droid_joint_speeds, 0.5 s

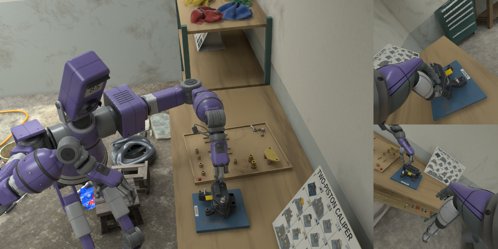R joints 130 42 -65 111 -88 81 -156, 481 -54 1089, 0 1 -100, 67 74 1, 96, tips 15 -12 123, 21 106 124, 4 106 125, -13 107 122. L joints 19 89 19 112 96 -55 -6, 480 356 945, 5 -3 -100, -89 46 -6, 14, tips 17 -33 124, 24 -61 125, 6 -64 125, -10 -43 56. Torso joints 344. Base. Camera 1479 -371 2014, -71 43 -55, 56 83 -7

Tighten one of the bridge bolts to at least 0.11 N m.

[0.00, 0.00, 0.00, -0.01, 0.00, 0.00, 0.00, 0.00, 0.000, 0.000, 0.000, 0.000, 0.000, 0.000, 0.000, 0.000, 0.000, 0.000, 0.000, 0.000, -0.51, 0.56, 0.26, 0.46, -1.10, -0.50, 2.76, 0.79, -0.003, 0.006, 0.002, 0.000, -0.006, 0.000, 0.000, -0.002, 0.000, 0.000, 0.002, 0.014, -0.001, 0.000, 0.000, 0.000]
